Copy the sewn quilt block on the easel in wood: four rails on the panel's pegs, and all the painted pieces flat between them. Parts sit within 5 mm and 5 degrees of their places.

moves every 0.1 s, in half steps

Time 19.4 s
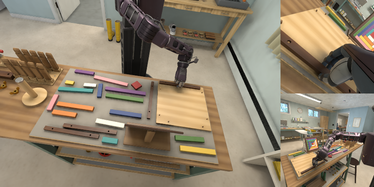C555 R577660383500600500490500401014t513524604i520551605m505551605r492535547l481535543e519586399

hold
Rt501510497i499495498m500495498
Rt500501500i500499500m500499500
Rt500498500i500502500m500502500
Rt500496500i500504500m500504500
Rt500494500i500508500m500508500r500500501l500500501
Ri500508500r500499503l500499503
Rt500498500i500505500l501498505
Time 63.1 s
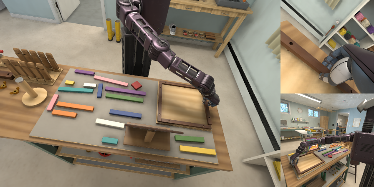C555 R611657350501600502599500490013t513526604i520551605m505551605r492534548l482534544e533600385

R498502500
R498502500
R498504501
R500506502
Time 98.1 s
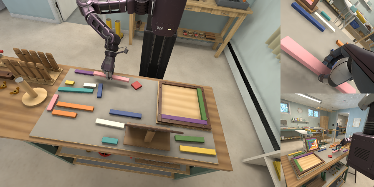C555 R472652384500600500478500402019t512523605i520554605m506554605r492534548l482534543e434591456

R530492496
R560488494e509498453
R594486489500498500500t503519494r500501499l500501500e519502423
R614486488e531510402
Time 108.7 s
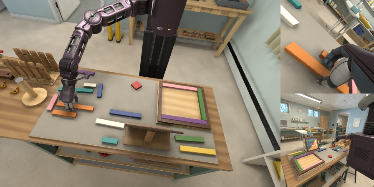C555 R432660337500600500489500401032t513517605i520562605m505562605r492534555l482533550e450595421

R502512502
R502504502
hold
hold
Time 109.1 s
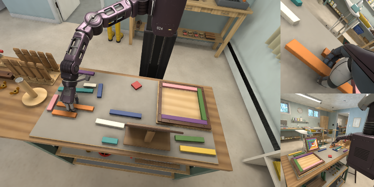C555 R432662337500600500489500401032t513517605i520562605m505562605r492534555l482533550e451596421

Rt500505500i500496500m500495500
hold
Rt500505500i500496500m500495500
Rt500505500i500496501m500494500
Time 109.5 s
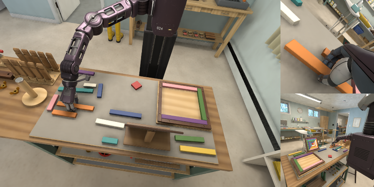C555 R432662337500600500489500401023t513522605i520558605m505557606r492534555l482533550e451596421

Rt500505500i500496501m500494500
Rt500499500i500495500m500499500
Rt500503499i500498499m500497499
Rt500510497i499495498m500495497
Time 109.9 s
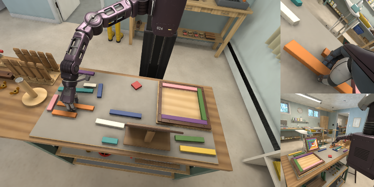C555 R432662337500600500489500401021t513521605i520555606m505555606r492534555l482533550e451596421

Rt501518495i499494498m500492497r500500497l500500498
Rt502521493i499491497m500490496l501500498
R504494501
R504482501t502519494r500500498l501500498
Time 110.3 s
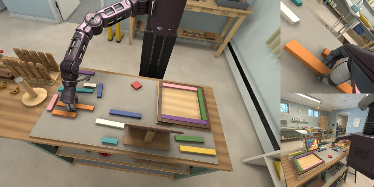C555 R432662337500600500489500401019t513524604i520555605m506555606r492534552l483533548e451596421

R504468501m499490496r500500498
R507452503r500500498l500500498e489464506
R513444504
R511458504r500500498l500500498
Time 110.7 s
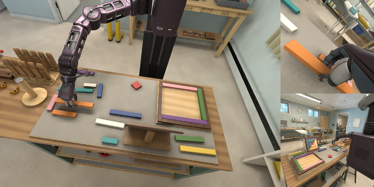C555 R433653337500600499489499401019t513524605i521555605m505555606r492534550l482533546e449590422

hold
R503496504
Rr500501498l500501499
hold
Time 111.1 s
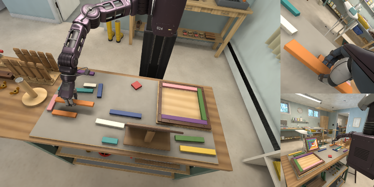C555 R433652337500600500489500401019t513524605i521555605m505555606r492534548l482534544e448588423

R517494505500494500500
R544490507500484500500
R578484511500472500500
R607482515500462500500r499501499l500501499
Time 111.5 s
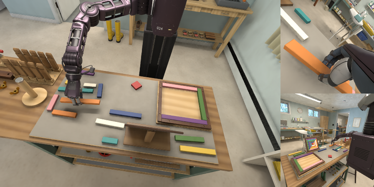C555 R443650338500600500502500400019t513524605i521555605m505555606r492534548l482534544e447587425

R624484518500456500500
R628490519500452500500
R628494519500452498500
R630496519500452498500
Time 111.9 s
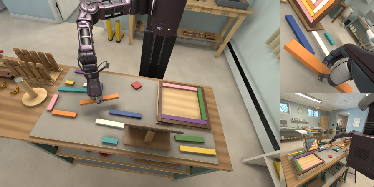C555 R468649342500600499533499406019t513524605i521555605m505555606r491535547l482535543e446585426

R630498519500452498500
R630498519500452500500
R630500519502454500500
R630500519500454500500
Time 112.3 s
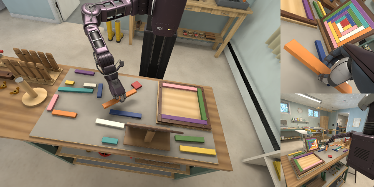C555 R493649345500600500561500421019t513524605i521555605m505555606r491535547l482535543e449586421

R628500517500454500500e540488453
R628500517500452500500e547488448
R628500517500454500500e553496449
R628504519500454498500e554512453
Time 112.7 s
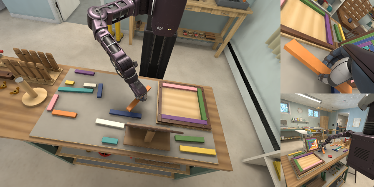C555 R518649348499600499583500444019t513524605i521555605m505555606r491535547l482535543e458585412

R626502520500454498500
R628506519500452500500
R622508519500456500500t503519494r500501500
R616512518500458500500
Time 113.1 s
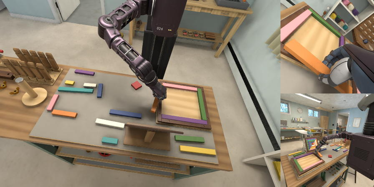C555 R542651352500600499596500473019t513524605i521555605m505555605r491536547l482535543e472589402

R597512515500464500500e571522467
R574512512500472500500e557516478
R546508507500484498500e538512486
R521504504
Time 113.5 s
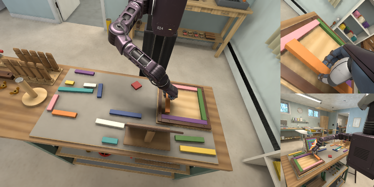C555 R555653354501600500599499489019t514523605i521555605m505554605r491536547l482535543e484593397

hold
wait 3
R502500502
hold
hold
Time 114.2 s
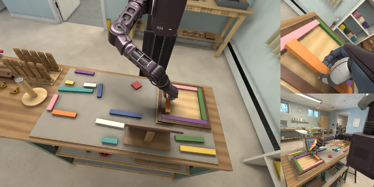C555 R555653354501600499599499489019t514523605i521555605m505554605r491536547l482535543e484593397

hold
R502504502498496502500
R502510500499492504500
R502520500
R500524502
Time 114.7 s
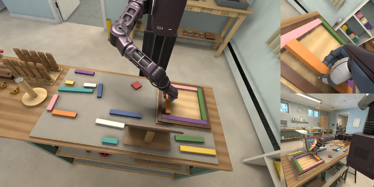C555 R555655353499600499600501493019t514523605i521555605m505554605r491536547l482535543e485595396

R500522502
R500518502t501515495i499494498m500493497
Rt500505499i499498500m500498499
Rt500499500i500501500m500501500
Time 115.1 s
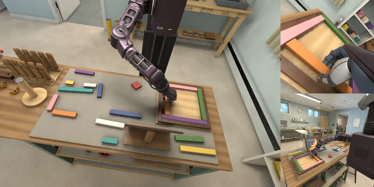C555 R555659353499600499600501493019t514523605i520555605m506555605r491536547l482535543e486597397

Rt500497500i500503500m500503500
Rt500495500i500505500m500505500
Rt500494500i500506500m500507500r500500503l501498502
Rt499496500i500504500m500504500r500499503l500499502
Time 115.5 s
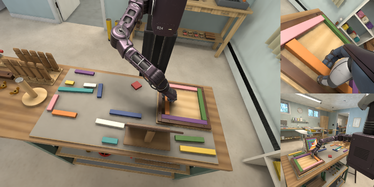C555 R555659353499600499600501493029t514519605i520560605m506560606r491536547l482535543e486597397

Rr500498506l500498505
R502498502500500502500t499500500l500499504
R504498501501502516500r500500503l500500502
R506496501502504530500r500500502l501500501
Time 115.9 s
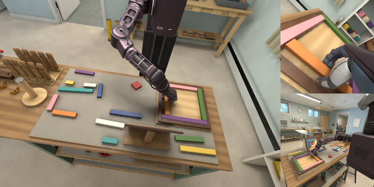C555 R555659353496600500600504492032t513517605i520562605m506562606r491534553l482533548e487596396

R507494503504504540500r500500502l501500501
R501492504506504540500l501499502e556456483
R488494502503502526500l500500501
R480496504l500500501
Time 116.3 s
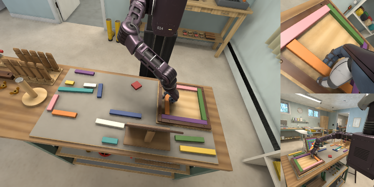C555 R554658354472596503596528490032t513517605i520562605m506562606r491534555l482532549e496588393

R476500505500500502500
R478500504
R486500503
R493498504
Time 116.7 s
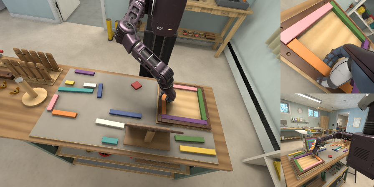C555 R550658354472596503595529490033t513517605i520562605m506562606r491534555l482533550e493588394

Ri499499500
hold
Rm499498499
hold
Ri500498500
R502500502
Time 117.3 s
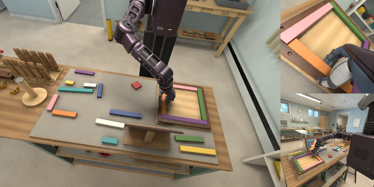C555 R549658354472596503595529490033t513517605i520563606m505563605r491534555l482533550e492588394

R508500500i500497500
R510494500500500498500m500497500
R508484500498500492500m500498500
R502470502496500480500i500501500m501500500
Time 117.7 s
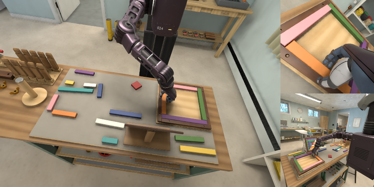C555 R551656354475597502596525490031t513517605i520560605m505560605r491534555l482533550e492588394

R496456503496500468500
R478458502496506468500t500501500m500501500
R452472505498514480500e426494529
R422488507498526492500e421484534
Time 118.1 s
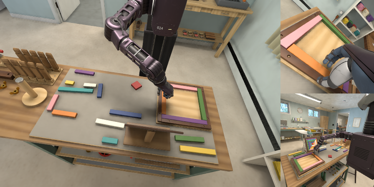C555 R545650354492600501598508484031t513517605i520561606m505561605r491534555l482533550e480588398

R394492509499536496500e407478547
R378494510499542496500e400484561
R372494511499542496500e405486568
R372500511500542498500e416490570
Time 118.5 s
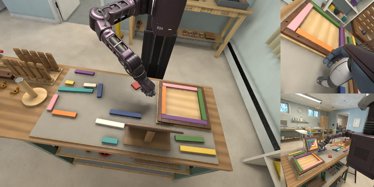C555 R521649356495600502590505458031t513517605i520561606m505561605r491534555l482533550e461584409

R372502511500542498500e425492572
R372502511498544498500
R374502511498544498500
R372504511498544498500
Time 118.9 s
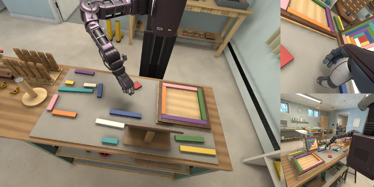C555 R495649358498600502574503432031t513518605i520561606m505561605r491534555l482533550e447584424

R374504511498542498500e454502574
R374504511498542498500e463498569
R374504511498542498500
R372504511498542500500
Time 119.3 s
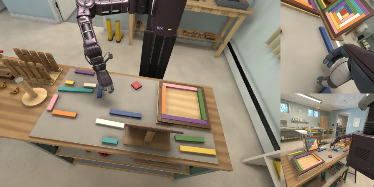C555 R470650360500600500551500414031t513518605i520561606m505561605r491534555l482533550e439584437

R374504511498542500500
R374506511498544500500
R372508511500544500500
R376510511500542502500
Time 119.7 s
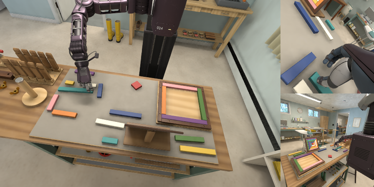C555 R444652362500600500524500403031t513518605i520561606m505561605r491534555l482533550e436586446

R385512509500538502500e496502511
R405512507500532502500e500500500
R427508504500526502500
R456506503498516502500
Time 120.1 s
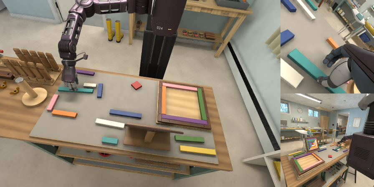C555 R426654363500600500503500400031t513518605i520561606m505561605r491534555l482533550e436587447

R480502502498508500500
R496500503
hold
hold
hold
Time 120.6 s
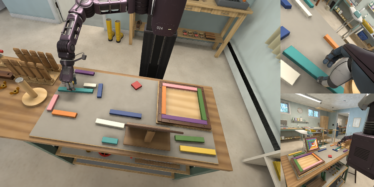C555 R424655363500600500501500400031t513518605i520561606m505561605r491534555l482533550e436587448

hold
R504498499
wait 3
R502512502500502500500
R502524502
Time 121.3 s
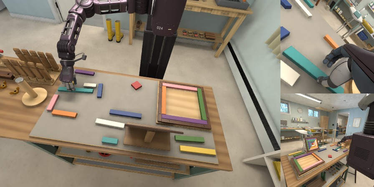C555 R425655363500600500501500400031t513518605i520561606m505561605r491534555l482533550e436587447

R502532500502502500500
R502530500
R504522499
R502512502
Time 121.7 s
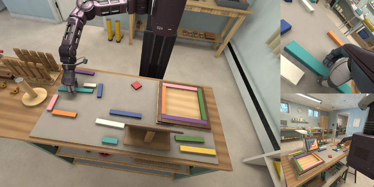C555 R424661363500600500500500400031t513518605i520561606m505561605r491534555l482533550e437590445

hold
R502500502
hold
Rt500506500i500494500m500496500
hold
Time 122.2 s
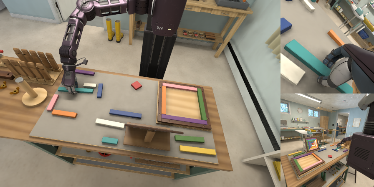C555 R424662363500600500500500400027t513520605i520559606m505559605r491534555l482533550e437590445

Rt500506500i500494500m500495500
Rt500505500i500494500m500495500
Rt500500499i500499499m500495500
Rt500504499i500497499m500499500
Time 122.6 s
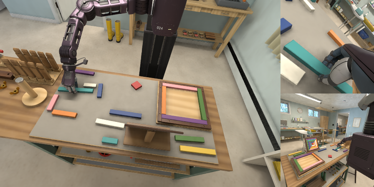C555 R424662363500600500500500400021t513521605i520555606m505555606r491534555l482533550e437590445

Rt501512496i499495498m500497498r500500499l500500499
Rt502519494i499492498m500495497r500500497l501500498
R502492502t502520494i499491498m500493497
R502476502i499490497m500492497l501501498
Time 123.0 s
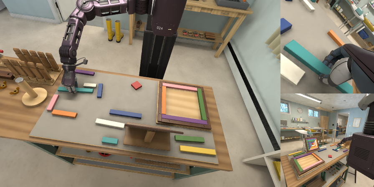C555 R424661363500600500500500400019t513524604i520555606m505556605r491534553l482533548e437590445

R506458501t502517495r500500498l501500498
R512446500r500500498
R514450499r500500498l500500498
R508470500
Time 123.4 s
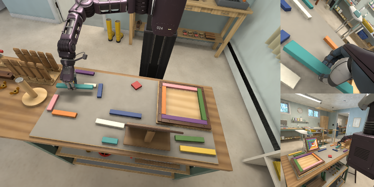C555 R426652363500600500500500400019t513524604i520555605m506556605r492534551l482533546e436587448

Rr500500498l500500498
hold
hold
R532494496r500501498l500501499
R566488491500502500500
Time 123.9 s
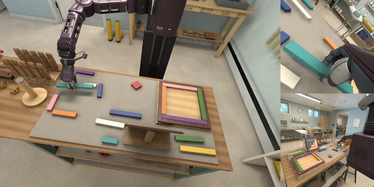C555 R427652363500600501500501400019t513524604i520555605m506556605r492534549l482533544e435586448

R599484484
R617486481500504500500
R628488479
R633492480500504498500e518482456
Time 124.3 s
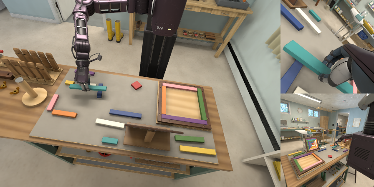C555 R449649359500600500498500400019t513524604i520555605m506556605r492535548l482534543e437584445

R631494480e522484445
R630494478500504498500e527488440
R630498478e533498432
R630498478500504498500e539500429
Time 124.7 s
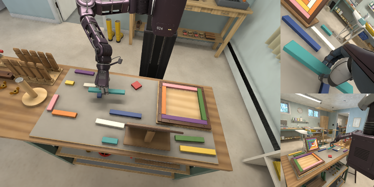C555 R474649355501600500496500400019t513524604i520555605m506556605r492535548l482534543e442582433

R631500480e546502426
R631500480500504498500e559504419
R631500480e564504422
R631500480498504500500e574504422
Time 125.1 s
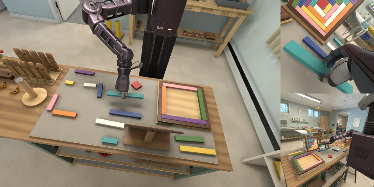C555 R499649350501600500494500400019t513524604i520555605m506556605r492535548l482534543e453583417

R631498480
R630500478500504498500
R628500479
R629502480500504500500e602508441
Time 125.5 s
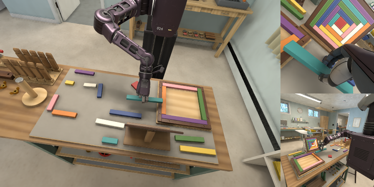C555 R525649346502600500492500400019t513524604i520555605m506556605r492535548l482534543e470585403

R631500480e611504445
R631502480498502500500t503517494r500501499l500501499
R629506482498502498500
R627508481498504500500
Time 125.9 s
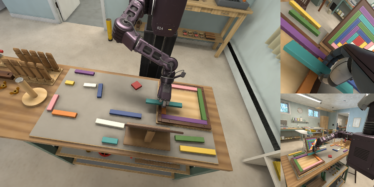C555 R550650342502600500490500401019t513524604i520555605m506555605r492535547l482535543e493587394

R621510482500504500500e620518486
R613512484e615526495
R589510488e590534502
R562508492498502498500e564538506
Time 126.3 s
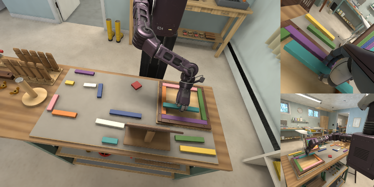C555 R572652338502600500488501401019t513524604i520555605m506555605r492536547l482535542e515592392

R530504496e535524503
Re513512502
R500500500
hold
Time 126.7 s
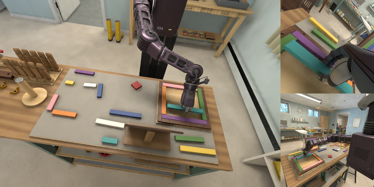C555 R576653337502600499487500401019t513524604i520555605m506555605r492536547l482535542e519596393

hold
R501504504500496502500
R501510506500494502500e498512500
R501518504e495524505
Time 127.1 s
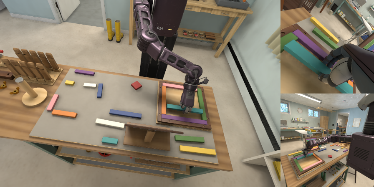C555 R576654338501600500489500401019t513524604i520555605m506555605r492536547l482535542e519596393

R500524502e497528507
R500522502
R500518502t502513497i499492498m499494498
R500508502t501504499i500497499m500498499
